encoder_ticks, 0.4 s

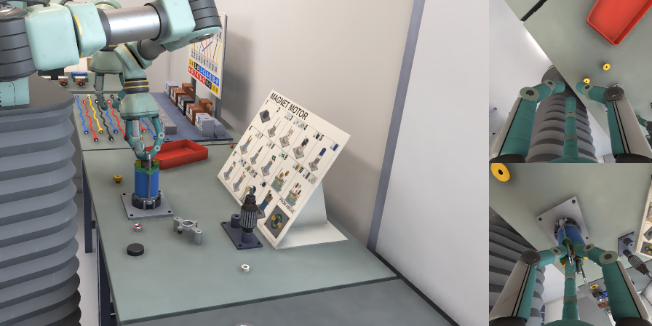R joints 99 3 -116 103 -112 94 -39, 408 -24 933, -2 -27 -96, 27 -93 26, 15, tips 0 -15 146, 14 8 147, -13 7 146. L joints 90 47 -90 120 -125 109 15, 427 210 1000, 0 0 -100, 92 -39 0, 21, tips 0 18 146, 16 -9 146, -17 -9 146. Torso joints 417. Base. Camera -199 -1061 1378, 63 69 -36, 76 -65 8
3176,2086,725,3215,776,3120,1608,15,0,-15,146,14,8,147,-13,7,146,3072,2586,1019,3411,621,3288,2216,21,0,18,146,16,-9,146,-17,-9,146,417,0,0,2048

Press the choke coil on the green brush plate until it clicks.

3185,2084,737,3192,810,3135,1573,17,0,-17,146,16,9,147,-14,8,147,3072,2586,1019,3411,621,3288,2216,21,0,18,146,16,-9,146,-17,-9,147,417,0,0,2048
